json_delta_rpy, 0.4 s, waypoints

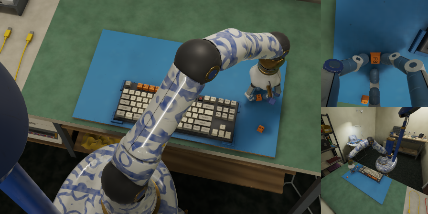R 478 -297 885, 0 0 -100, 23 97 0, 24, tips 0 -20 147, 17 10 147, -17 10 147. Base. Camera -254 -189 2132, 44 13 -89, 22 -97 -3

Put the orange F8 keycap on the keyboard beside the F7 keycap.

{"arm": {"position": {"x": -0.1, "y": 0.3, "z": -1.1}, "rotation": {"roll": 0.0, "pitch": 0.0, "yaw": 0.8}, "grip": 0.00, "thumb": {"thumb_x": 0.0, "thumb_y": 9.3, "thumb_z": -0.3}, "index": {"index_x": -7.8, "index_y": -4.6, "index_z": 0.3}, "middle": {"middle_x": 7.9, "middle_y": -4.7, "middle_z": 0.2}}, "base": {"forward": 0.1, "left": 0.2, "turn_left": 0.0}}
